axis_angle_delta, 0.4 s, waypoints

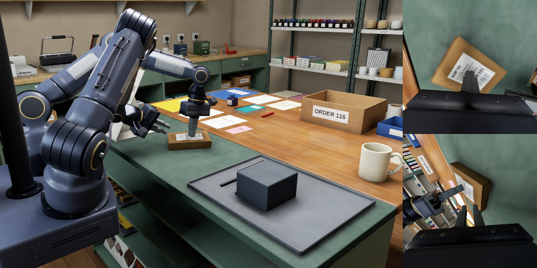R 476 103 75, 86 6 -50, -49 30 -82, 14. L 571 67 43, -17 4 -98, -99 1 17, 0. Base. Camera -141 -934 481, 57 75 -34, 79 -61 -2

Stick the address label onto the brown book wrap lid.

right position: -4.6 -1.6 4.0; gripper: 5.4
left position: -2.3 1.4 2.1; gripper: 0.0
base: 0.0 0.0 0.0
